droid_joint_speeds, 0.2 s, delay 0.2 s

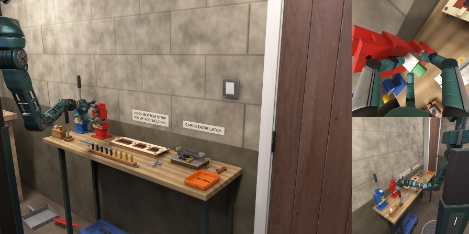R joints -85 13 92 -54 -35 -132, 230 544 144, 42 56 -72, -34 -63 -69, 47, tips 0 -23 148, 31 18 152, -31 18 152. Torso joints 762. Base. Camera 906 -1239 577, -8 97 -23, 100 8 -1

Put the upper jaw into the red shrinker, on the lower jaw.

[-0.11, -0.28, 0.29, -0.26, 0.00, 0.28, 0.71, 0.000, 0.043, -0.008, -0.006, -0.003, 0.000, 0.005, -0.002, 0.000, 0.000, 0.000, 0.000, 0.00]
